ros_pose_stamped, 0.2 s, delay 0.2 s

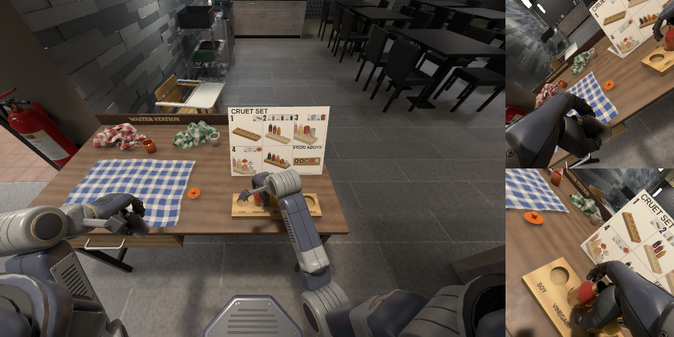R 490 -28 875, 0 -1 -100, 94 35 0, 66, tips 15 6 125, 24 86 126, 6 87 126, -10 39 64, -22 39 59. L 333 330 982, -1 0 -100, -100 0 1, 35, tips 15 -19 124, 24 -68 125, 6 -71 125, -10 -43 56, -22 -42 51. Base. Head 0 49. Camera 111 1 1460, 66 0 -75, 0 -100 0
right_pose: {position: {x: 0.4895, y: -0.0277, z: 0.8755}, orientation: {x: 0.570, y: 0.821, z: -0.002, w: 0.001}}
right_gripper: {position: 0.0655}
right_thumb: {thumb_x: 0.0148, thumb_y: 0.0062, thumb_z: 0.1247}
right_index: {index_x: 0.0241, index_y: 0.0863, index_z: 0.1256}
right_middle: {middle_x: 0.0060, middle_y: 0.0870, middle_z: 0.1257}
right_ring: {ring_x: -0.0101, ring_y: 0.0392, ring_z: 0.0644}
right_little: {little_x: -0.0218, little_y: 0.0388, little_z: 0.0595}
left_pose: {position: {x: 0.3332, y: 0.3303, z: 0.9825}, orientation: {x: 0.707, y: -0.707, z: -0.004, w: 0.002}}
left_gripper: {position: 0.0354}
left_thumb: {thumb_x: 0.0152, thumb_y: -0.0190, thumb_z: 0.1244}
left_index: {index_x: 0.0237, index_y: -0.0680, index_z: 0.1254}
left_middle: {middle_x: 0.0059, middle_y: -0.0708, middle_z: 0.1251}
left_ring: {ring_x: -0.0099, ring_y: -0.0427, ring_z: 0.0555}
left_little: {little_x: -0.0220, little_y: -0.0419, little_z: 0.0509}
base: {forward: 0.0000, left: 0.0000, turn_left: 0.000}
head: {pan: 0.002, tilt: 0.849}

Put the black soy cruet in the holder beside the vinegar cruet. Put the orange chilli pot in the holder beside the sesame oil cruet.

right_pose: {position: {x: 0.4893, y: -0.0280, z: 0.8953}, orientation: {x: 0.570, y: 0.821, z: -0.002, w: 0.001}}
right_gripper: {position: 0.0660}
right_thumb: {thumb_x: 0.0148, thumb_y: 0.0063, thumb_z: 0.1247}
right_index: {index_x: 0.0240, index_y: 0.0865, index_z: 0.1256}
right_middle: {middle_x: 0.0059, middle_y: 0.0872, middle_z: 0.1257}
right_ring: {ring_x: -0.0101, ring_y: 0.0404, ring_z: 0.0656}
right_little: {little_x: -0.0210, little_y: 0.0395, little_z: 0.0587}
left_pose: {position: {x: 0.3332, y: 0.3262, z: 0.9828}, orientation: {x: 0.707, y: -0.707, z: -0.004, w: 0.001}}
left_gripper: {position: 0.0209}
left_thumb: {thumb_x: 0.0169, thumb_y: -0.0409, thumb_z: 0.1194}
left_index: {index_x: 0.0222, index_y: -0.0576, index_z: 0.1225}
left_middle: {middle_x: 0.0057, middle_y: -0.0597, middle_z: 0.1216}
left_ring: {ring_x: -0.0100, ring_y: -0.0425, ring_z: 0.0556}
left_little: {little_x: -0.0216, little_y: -0.0420, little_z: 0.0510}
base: {forward: -0.0001, left: -0.0002, turn_left: 0.000}
head: {pan: 0.003, tilt: 0.849}
